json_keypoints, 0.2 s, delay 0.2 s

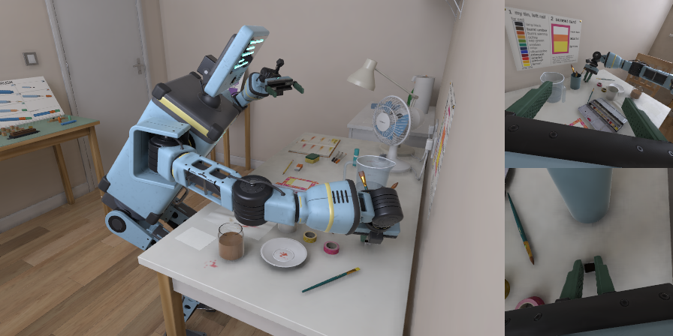R 692 -275 21, 2 57 -82, 100 -3 0, 18. L 418 236 342, 48 -86 -19, -88 -48 -6, 110. Base. Camera 495 -1093 573, -15 91 -39, 99 16 -1
{"right": {"points": [689.7, -343.5, 119.4, 672.7, -274.0, 21.2, 711.0, -275.2, 21.2]}, "left": {"points": [360.6, 338.9, 364.5, 361.3, 205.1, 337.8, 475.2, 267.2, 345.7]}, "base": [0.0, 0.0, 0.000]}

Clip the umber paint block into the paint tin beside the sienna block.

{"right": {"points": [683.2, -341.2, 133.7, 667.9, -271.6, 35.5, 703.8, -273.1, 35.4]}, "left": {"points": [360.7, 338.9, 364.5, 361.3, 205.0, 337.8, 475.3, 267.1, 345.7]}, "base": [-0.2, -0.1, 0.000]}
